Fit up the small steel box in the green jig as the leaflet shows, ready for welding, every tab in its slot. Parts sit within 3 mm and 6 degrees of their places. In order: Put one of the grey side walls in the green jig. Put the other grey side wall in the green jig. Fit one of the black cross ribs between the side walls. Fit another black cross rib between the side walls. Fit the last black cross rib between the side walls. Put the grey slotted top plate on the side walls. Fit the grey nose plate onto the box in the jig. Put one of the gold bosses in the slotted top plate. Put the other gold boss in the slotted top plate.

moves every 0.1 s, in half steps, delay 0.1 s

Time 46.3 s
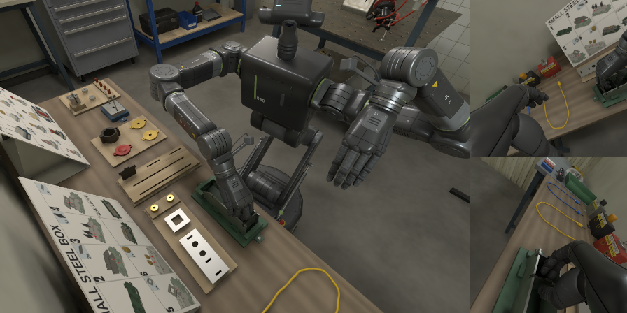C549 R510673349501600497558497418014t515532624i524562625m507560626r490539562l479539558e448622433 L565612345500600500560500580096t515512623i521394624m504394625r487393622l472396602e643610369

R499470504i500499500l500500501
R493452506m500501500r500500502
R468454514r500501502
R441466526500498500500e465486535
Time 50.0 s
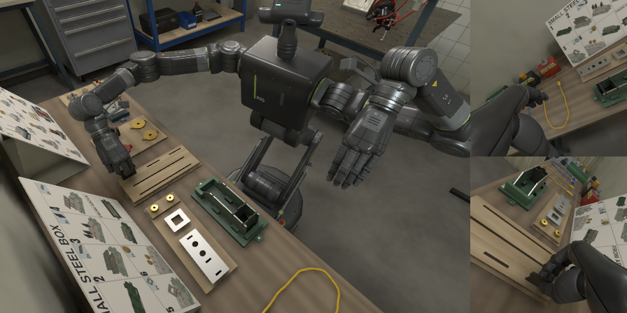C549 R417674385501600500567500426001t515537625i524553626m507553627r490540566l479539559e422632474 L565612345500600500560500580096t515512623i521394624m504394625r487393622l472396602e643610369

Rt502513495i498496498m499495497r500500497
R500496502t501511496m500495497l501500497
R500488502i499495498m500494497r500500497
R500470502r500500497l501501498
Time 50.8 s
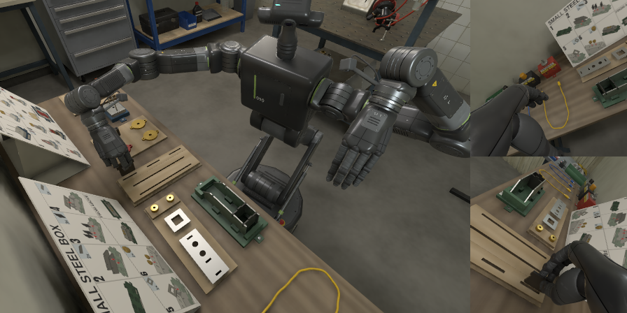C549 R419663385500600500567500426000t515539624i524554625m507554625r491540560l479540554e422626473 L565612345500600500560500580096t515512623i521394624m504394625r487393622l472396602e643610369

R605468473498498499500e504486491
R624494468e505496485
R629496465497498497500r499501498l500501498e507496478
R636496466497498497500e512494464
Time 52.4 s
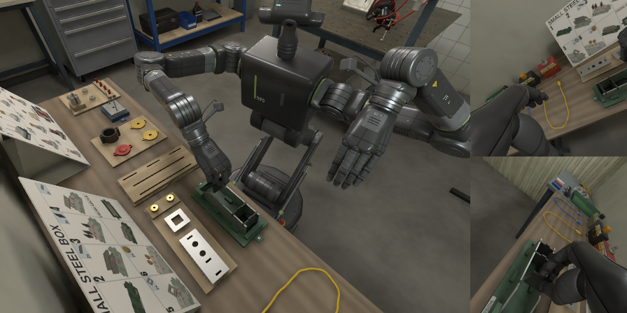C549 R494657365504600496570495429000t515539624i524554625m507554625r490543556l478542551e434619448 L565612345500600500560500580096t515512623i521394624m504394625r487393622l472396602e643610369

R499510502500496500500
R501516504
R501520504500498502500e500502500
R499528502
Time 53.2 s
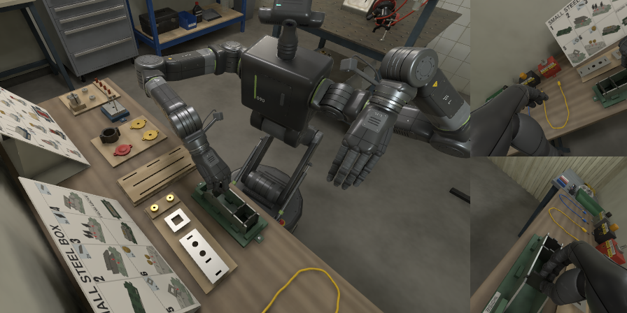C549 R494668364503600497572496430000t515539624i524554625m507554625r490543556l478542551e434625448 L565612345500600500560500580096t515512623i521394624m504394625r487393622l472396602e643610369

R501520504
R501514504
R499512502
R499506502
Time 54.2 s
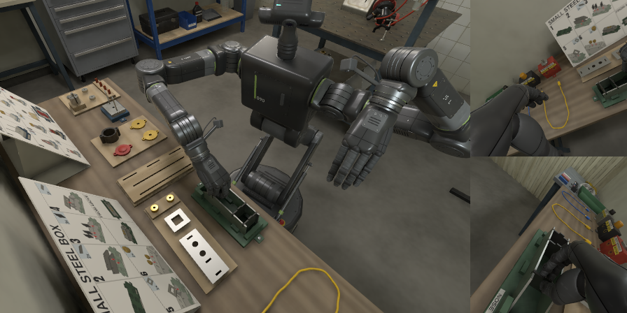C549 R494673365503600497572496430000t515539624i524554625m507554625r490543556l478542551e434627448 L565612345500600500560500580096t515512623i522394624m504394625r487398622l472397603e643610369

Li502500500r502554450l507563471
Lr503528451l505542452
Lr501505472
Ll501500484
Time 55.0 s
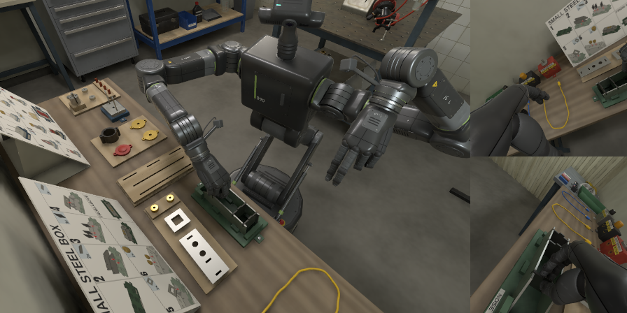C549 R494673365503600497572496430000t515539624i524554625m506554625r490543556l478542551e434627448 L564613345500600500560500580096t515510624i524400625m506397625r490460567l479461561e642609369

Rt500498500i500502500m500502500 L430544482500504500500t500487500i500504500m500512500
R499486502t500498500i500503500m500503500 L414556477500506500500t500494500i500504500m500505500
R497462503t500498500i500503500m500503500 L408560475498506500500t500494500m500505500
R485448508500510500500t500496500i500504500m500506500r500499502l500499501e493468514 L410560474498506500500t500496500i500504500m500502500
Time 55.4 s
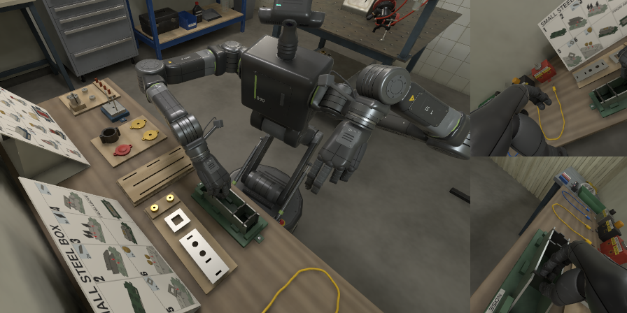C549 R494671365503600497572496430005t515536624i524557625m507556626r490543556l478542551e434626448 L549623340500600501563499578072t515496624i524410625m506409625r490460566l478461559e634607363

R467454516500526500500t500490500i500509500m500510500r500498504l500499504e483458533 L412558474499506502500t500489500i500506500m500505500r500500498l501499498e444486472
R444468526500542500500t500485500i500514500m500514500r500497505l500499503e475458551 L410558474500506502500t500499500i500501500m500501500r500500499l501500500e440486473
R425478532500554500500t500482500i500518500m500517500r500499506l501499505 L408558475498506500500t500502500i500499500r500500501
R418490534502560501500t501481500i500518500m500518500l500500503 L408560475498506500500r500500501
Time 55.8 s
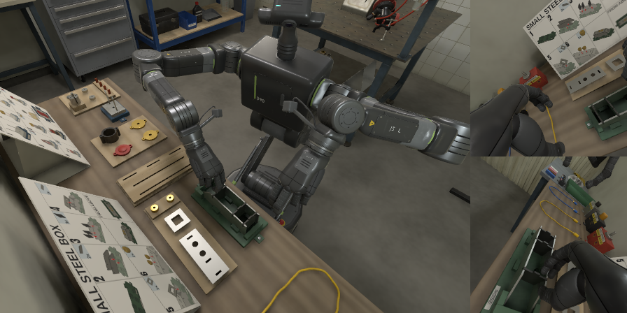C549 R485663368502600497555496416028t514525624i524568625m507569626r490540560l478540554e429617458 L530636334500600501566499575062t515490624i524414625m506413625r490460565l479461559e621604357

R415492533504562501500t501483500i500517500m500516500r500500504l500500503 L408558475499508502500
R417492532504562501500t500489500l500500502 L411558472499506502500
R416490534502564501500t500495500r500500502e488474552 L409560472499506502500e419508478
R418492534502562500500e490476545 L409560472499506502500e413510482
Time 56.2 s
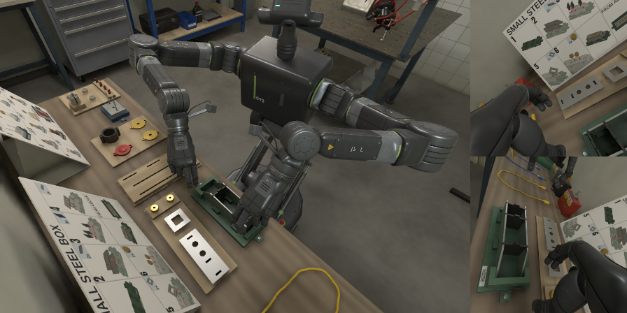C549 R467662374501600498513498401066t515506624i524587626m507587626r490540565l478540558e425612470 L511649328500600501570499571067t515494624i524412625m506412625r490460566l479461559e605605352

R418490534502562500500r500500501l501500501 L409562472498506500500
R429492529502554500500 L412578474498506500500
R449494520502538500500 L418600474499506502500
R474498512502522501500l500499501 L438598480499504502500e435544493
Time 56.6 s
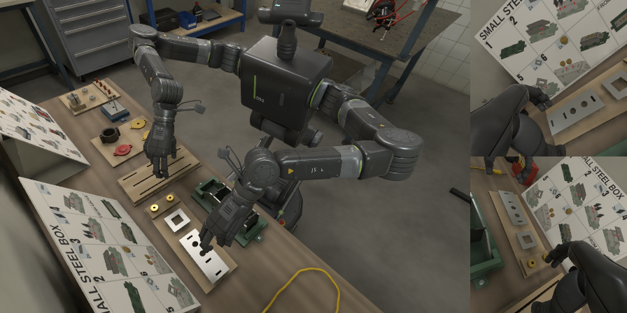C549 R451660380501600498472499404067t515506624i524588625m507587626r490540566l479540559e424610477 L492664322501600500573499568067t515494624i524412625m506412625r490460566l479461559e587612348

R491496506 L464572488
R501496504 L485538495
R502496501500500500500 L498514499
hold
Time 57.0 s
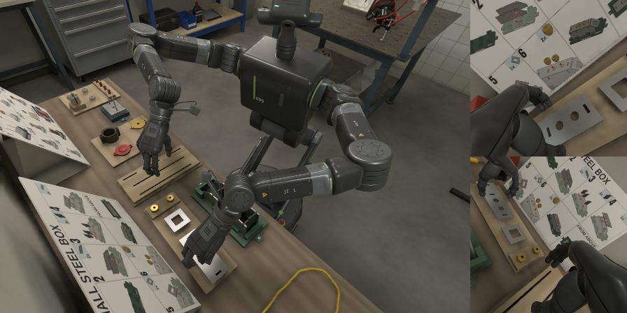C549 R449660381500600499466499406067t515506624i524588625m507587626r490540566l479539560e424609477 L485678320500600500574500567067t515494624i524412625m506412625r490460566l479461559e581617348

hold
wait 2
R502498501 L502496501
R504498501 L502494501
hold
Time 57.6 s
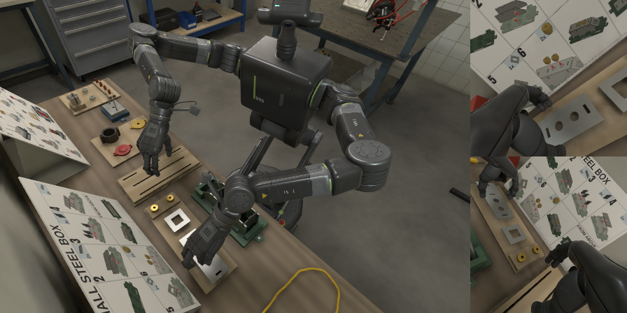C549 R449660381501600499466500406067t515506624i524588625m507587626r490540566l479539560e424609477 L485678319500600500574500567067t515494624i524412625m506412625r490460566l479461559e581617348

hold
hold
L502508501500502500500
L502518501
L504524501
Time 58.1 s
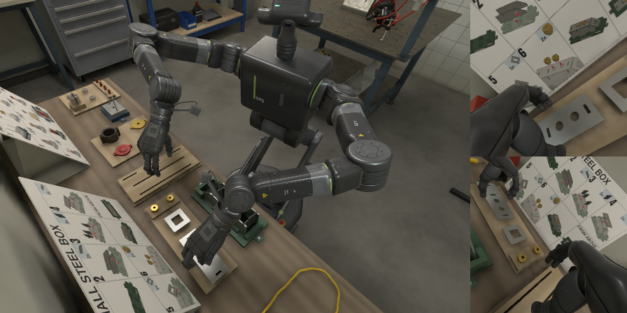C549 R449660381501600499466500406067t515506624i524588625m507587626r490540566l479539560e424609477 L485679319500600500575500567067t515494624i524412625m506412625r490460566l479461559e581618348

L502522501t500497500i500503500m501503500
L502512501t500494500i500505500m501505500
Lm500505500
Lt500495500i500505500m500505500
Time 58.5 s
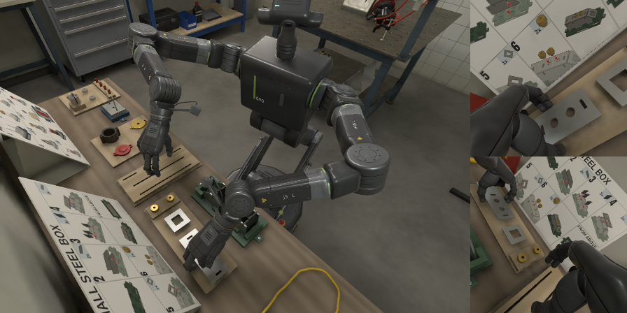C549 R449660381501600499466500406067t515506624i524588625m507587626r490540566l479539560e424609477 L485683319500600500575500566060t515490624i524416625m507415625r490460566l479461559e581619347

Lt500496500i500505500m500505500
Lt500501500i500501500m500501500
Lt500492499i499503499m500503499r500500499l500500499
Lt501482498i499507499m500507498r500500497l500500498
Lt501475496i499511499m499511498l501500497
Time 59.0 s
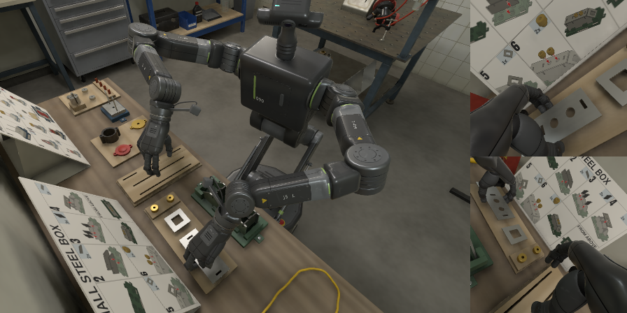C549 R449660381501600499466500406067t515506624i524588625m507587626r490540566l479539560e424609477 L485683319500600500575500566054t515488624i523419625m507419625r490460565l479461558e581619347

L500494502t502477496r500500497
L500490500t502476496i499513499m499512498r500500497l501499497
L500476500r500500497
L500456502t501477496m500513497r500500497l500500498
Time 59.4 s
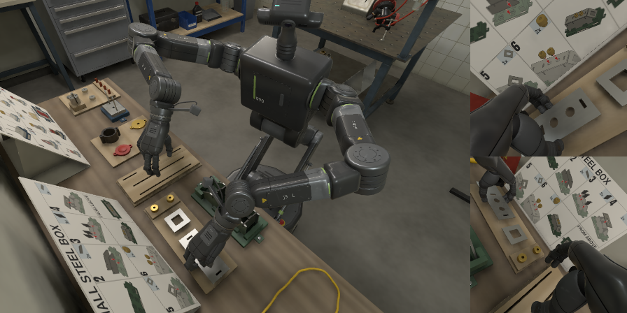C549 R449660381501600499466500406067t515506624i524588625m507587626r490540566l479539560e424610477 L485682319500600500575500567052t515487624i523419625m506419625r490460561l479460555e581619347

L504428509t501476496r500500497l500500498
L513412520e512454507
L527428543500498500500
L540460566m500512498r500499498l500499498
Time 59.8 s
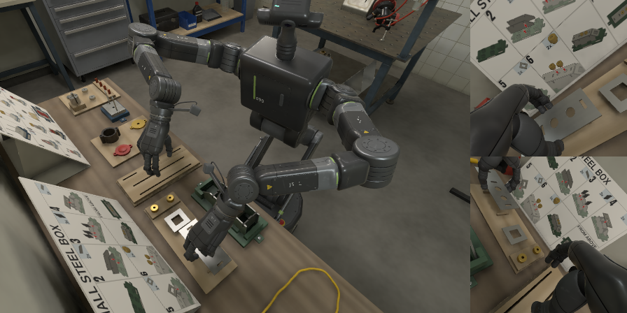C549 R449660381501600499466500406067t515506624i524588625m507587626r490540566l479539560e424609477 L488667323500600500574500567052t515487624i523419625m506419625r490460559l479460553e585611349

L554484588500496498500
L560492599500496500500
L561498603500496500500m500512497r499499499l500499499e543486506
L555500594502496500500e535482508
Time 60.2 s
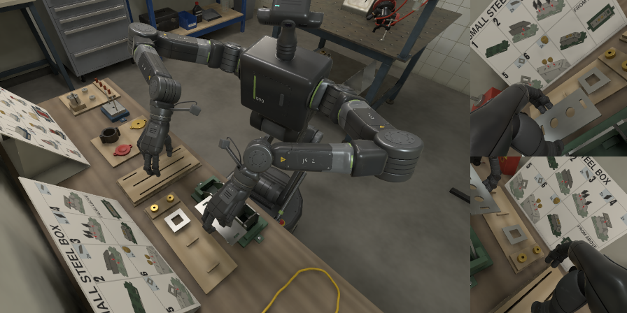C549 R449660381501600499466500406067t515506624i524588625m507587626r490540566l479539560e424609477 L499666342499600499572501569052t515487624i523419625m506419626r490459557l479459551e596608350

L541500570e524490505
L527502545501498498500r500498499e513500501
L511498520e500496502
L504502509
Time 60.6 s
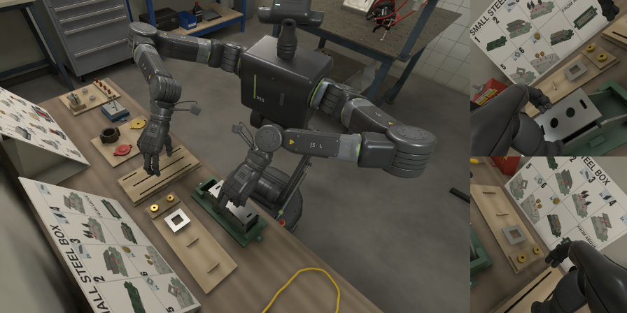C549 R449661381501600499466500406067t515506624i524588625m507587626r490540566l479539560e424610477 L505666353500600500571500570052t515487624i523419625m507419625r490457556l478459551e599607350

hold
hold
hold
hold
L502500501
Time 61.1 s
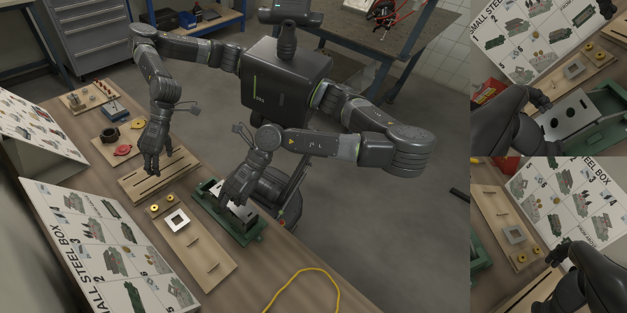C549 R449660381501600499466500406067t515506624i524588625m507587626r490540566l479539560e424609477 L505666353500600500571500570052t515487624i523419625m507419625r490457556l478459551e599606350

L502504501500498502500
L502506501
L502506501500500502500
L502506501
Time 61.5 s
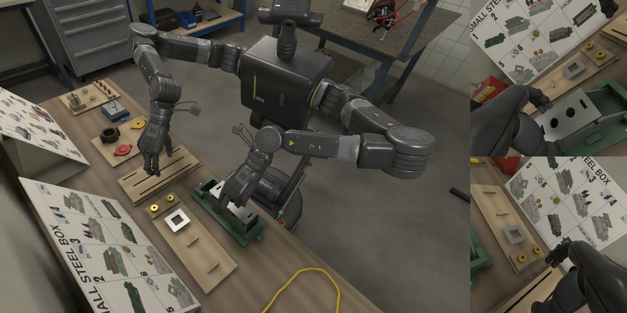C549 R449660381501600499466500406067t515506624i524588625m507587626r490540566l479539560e424609477 L506668353499600500571500571052t515487624i523419625m507419625r490457556l478459551e600607350

L502504501
L502502501
L504500499
L505498497
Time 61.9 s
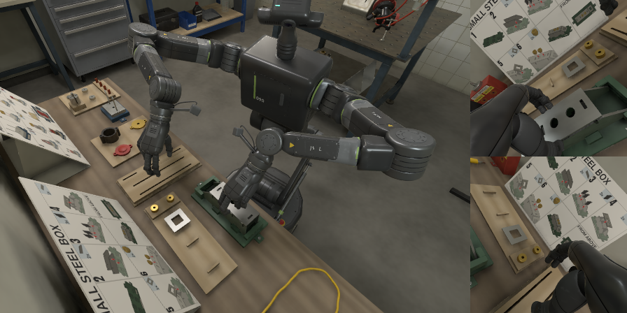C549 R449660381501600499466500406067t515506624i524588625m507587626r490540566l479539560e424609477 L506669353499600500571500570052t515487624i523419625m507419625r490457556l478459551e600608350

L505498497
L502498501
L499498504
L499500504
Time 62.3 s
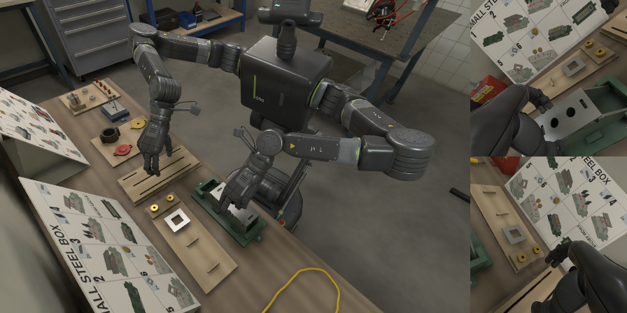C549 R449660381501600499466500406067t515506624i524588625m507587626r490540566l479539560e424609477 L506670353499600500571500570052t515487624i524419625m507419625r490457556l478459551e600609350

L499500504
L501500504
L500498502
hold
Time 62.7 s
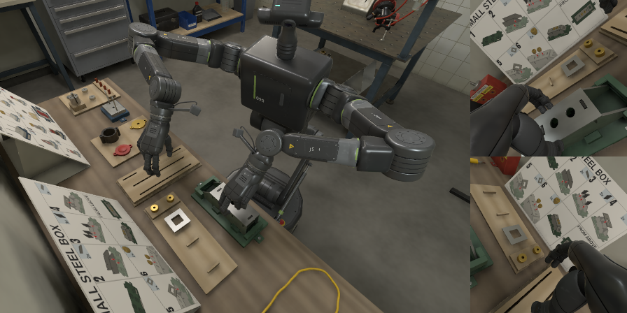C549 R449660381501600499466500406067t515506624i524588625m507587626r490540566l479539560e424609477 L506670353499600500571500570052t515487624i523420625m507419625r490457556l478459551e600609350

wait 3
L500498502t501487499i500506500m499506499
Lt500499500i500501500m500501500
Lt500501500i500499500m500499500
Lt500501500i500498500m500498500
Lt500501500i500498500m500498500
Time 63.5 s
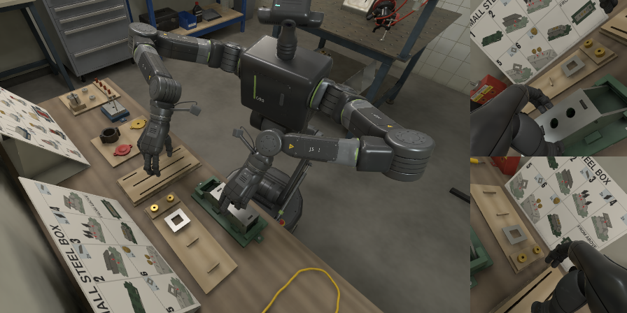C549 R449660381501600499466500406067t515506624i524588625m507587626r490540566l479539560e424609477 L506670353499600500571500570056t515489624i524418626m506418625r490457556l478459551e600609350

Lt500502500i500497500m500497500
Lt500506500i500495500m500495500r500501504l500500502
Lt500505500i500496500l500501503
Lt500503500r500502507l501502506
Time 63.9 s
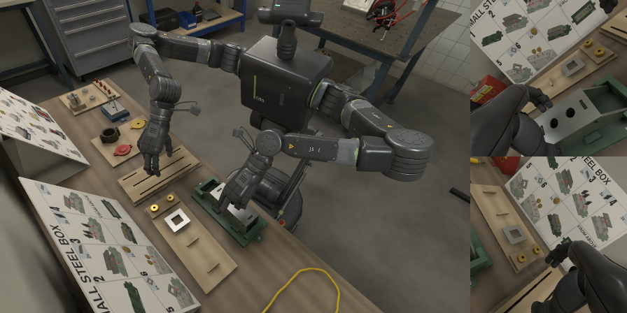C549 R449660381501600499466500406067t515506624i524588625m507587626r490540566l479539560e424609477 L506670353499600500571500570066t515494625i524413626m506413625r490458559l478459552e600609350

Ll500501504
R504500493500504500500 Lt500499500r500499503
R512502474500510500500 L502496501r500500502l500500502
R522506447500518500500 L504486499r500500502
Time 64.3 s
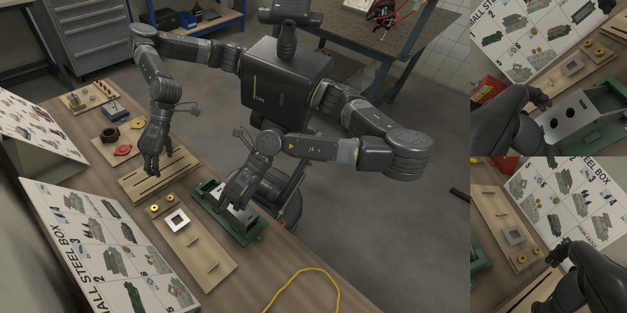C549 R450661379501600499463500407067t515506624i524588625m507587626r490540566l479539560e425609474 L506670353499600500571500570066t515494624i524413626m506412625r490458563l478460557e600609350

R534510420500530500500e540488400 L507468496r500501503
R542516402500536500500e558490379 L520458481r500501501l500500501
R547518396500538502500e571500374 L543458455r500501501l500500501
R546536399500538502500e578518379 L564466433
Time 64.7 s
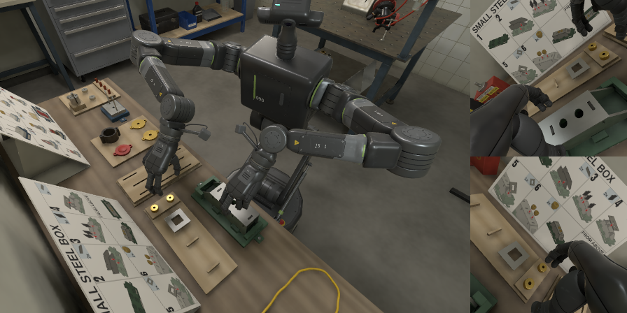C549 R458664360501600500442501418067t515506624i524588625m507587626r490540566l479539560e435608451 L510663349499600500571500570066t515494624i524413626m506412625r490460566l478460558e606607351

R543558403498538500500e584534386 L578470420l501500501
R531564425498530500500 L582474413
R518554457498518500500 L582474413
R506536482 L582474413
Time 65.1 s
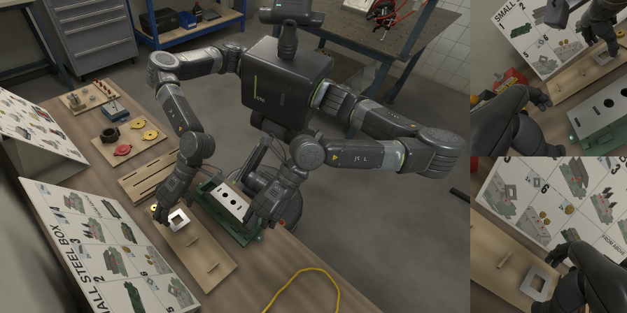C549 R465676344501600500427501432067t515506624i524588625m507587626r490540566l479539560e450615433 L527658330499600501571500570066t515494624i524413626m506412625r490460566l479460559e624612356

R500514498 L582472413498500499500e553520522
L582474413e542512521
L580474415
L569478428
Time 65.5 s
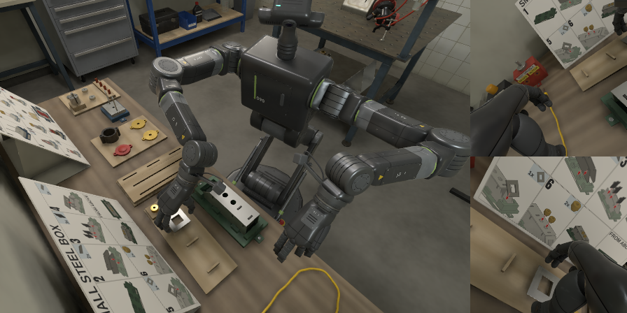C549 R465678343501600499426500433067t515506624i524588625m507587626r490540566l479539560e450616432 L544653312499600500571501570066t515494624i524413626m506412625r490460566l479460559e633616360

L550484449
L526490471500500498500
hold
L500496502
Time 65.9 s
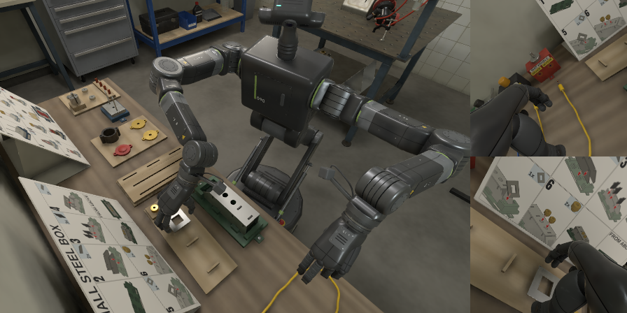C549 R465678343501600499426500433067t515506624i524588625m507587626r490540566l479539560e450617432 L551651304500600500571500570066t515494624i524413626m506412625r490460566l479460559e635617361

hold
hold
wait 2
L497496505
R499496504
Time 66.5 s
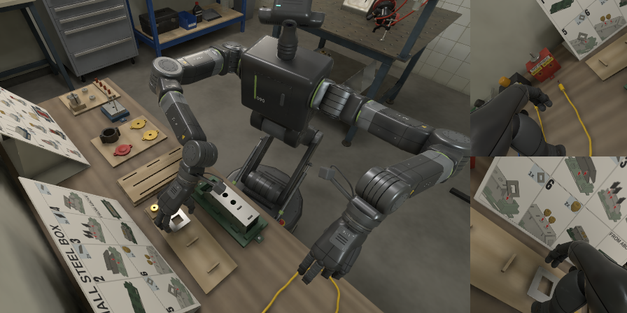C549 R465678343501600499426500433067t515506624i524588625m507587626r490540566l479539560e450616432 L551651304500600500571500570066t515494624i524413626m506412625r490460566l479460559e635617361

hold
R499496502500502500500
R499498502
R499500502
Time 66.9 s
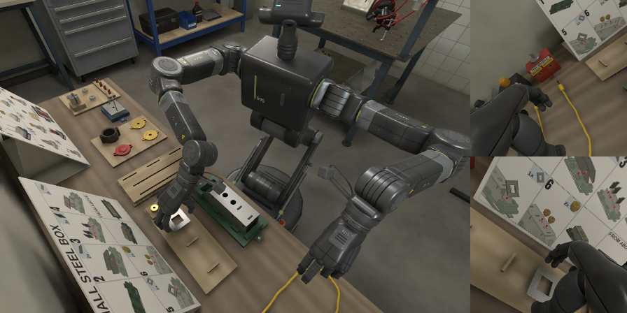C549 R465678343501600499426500433067t515506624i524588625m507587626r490540566l479539560e450616432 L551651304500600500571500570066t515494624i524413626m506412625r490460566l479460559e635617361

R499508504
R499516504
R499520502500500502500
R499518502t500503500i500498500m500497500
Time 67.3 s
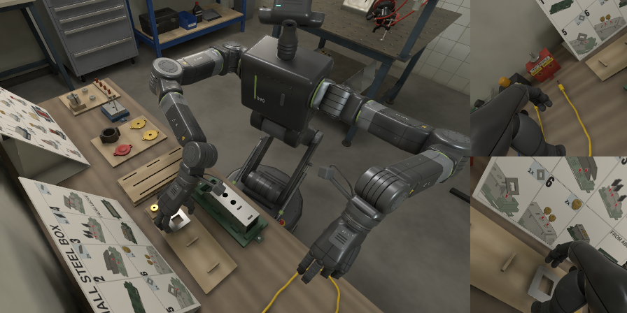C549 R465681343500600500426500433067t515506624i524588625m507587626r490540566l479539560e450618432 L551651304500600500571500570066t515494624i524413626m506412625r490460566l479460559e635617361

R499512502t500505500i500495500m500495500
Rm500495500
Rt500505500i500495500m500495500
Rt500504500i500495500m500495500
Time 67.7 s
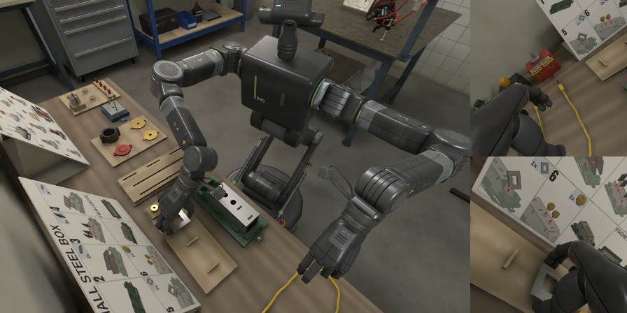C549 R465683343500600500426500433058t515510624i524583625m507583626r490540566l479539560e450619432 L551651304500600500571500570066t515494624i524413626m506412625r490460566l479460559e635617361

Rt500499500i500495500m500494500
Rt500501500i500499500m500499500
Rt500506500i500499500m500498499r500500499l500500499
Rt500512499i500498500m500498499r500500497l501500497
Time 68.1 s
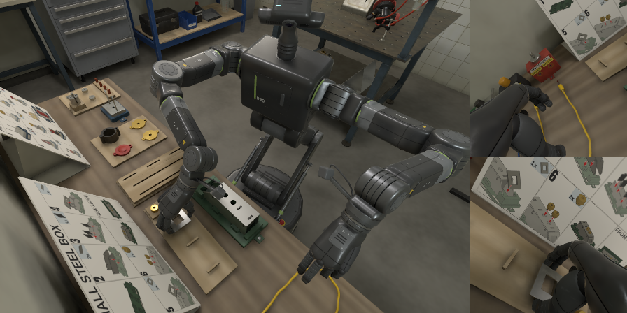C549 R465683343500600500426500433056t515509624i524580626m507580626r490540566l479539560e450619432 L551651304500600500571500570066t515494624i524413626m506412625r490460566l479460559e635617361

Rt501514499i500496500m500495499
Rr500500497l501501497
R500494502i499493499m499492499r500500497l501500497
R500488502
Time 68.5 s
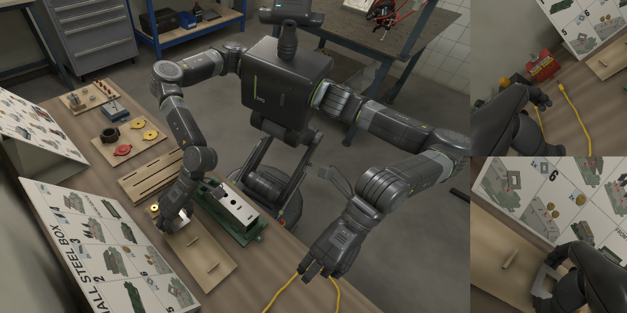C549 R465683343500600500426500433054t515512624i524581626m507581626r490540562l479539556e450619432 L551651304500600500571500570066t515494624i524413626m506412625r490460566l479460559e635617361

R500472502r500500497l500500498
R499452504r500500497l500500498e503472503
R505428511495500495500e495458514
R515418521489500490500t500513499r500501498l500501498
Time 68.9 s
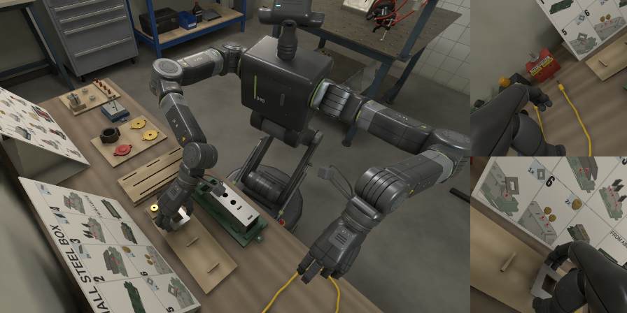C549 R465676343500600499426500433053t516512624i523580625m506580626r491540559l479539553e450614433 L551651304500600500571500570066t515494624i524413626m506412625r490460566l479460559e635617361

R530438540476498479500
R545472559466498469500
R554494573458496461500r499501499l500501499 L499498502
R562502580455496457500e429540583
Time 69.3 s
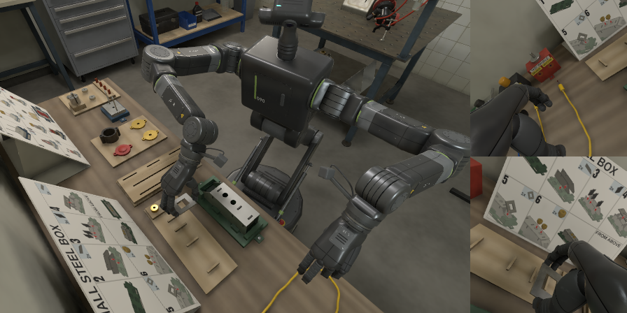C549 R473666352517597481426499432053t515512625i523580625m506580626r491541558l479540552e437613447 L551651304500600500571500570066t515494624i524413626m506412625r490460566l479460559e635617361

R564506577454496455500e437556581
R562508572457496459500t500513499i500495500r500501499l500501499e451568569
R546512555470496468500
R529512536481496480500
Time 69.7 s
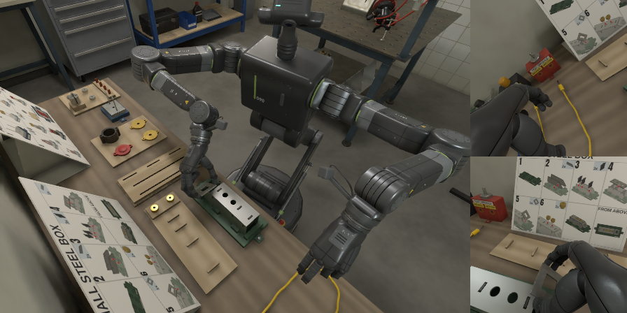C549 R487667366544577454428499431054t515512625i523580625m506580626r490542556l478542551e426625461 L551651304500600500571500570066t515494624i524413626m506412625r490460566l479460559e635617361

R514508517491498488500
hold
hold
hold
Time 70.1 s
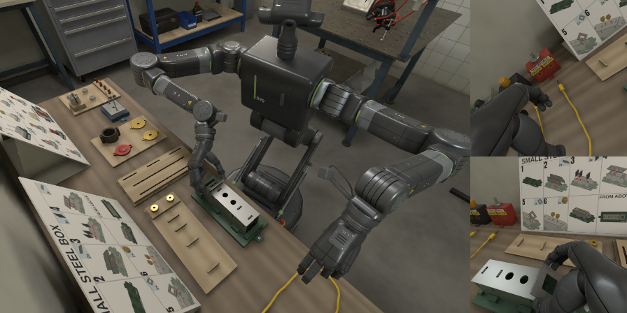C549 R490668368550571450429500430054t515512624i524580626m506580626r490542556l478542551e425629463 L551651304500600500571500570066t515494624i524413626m506412625r490460566l479460559e635617361

hold
hold
R499498502
R497498503
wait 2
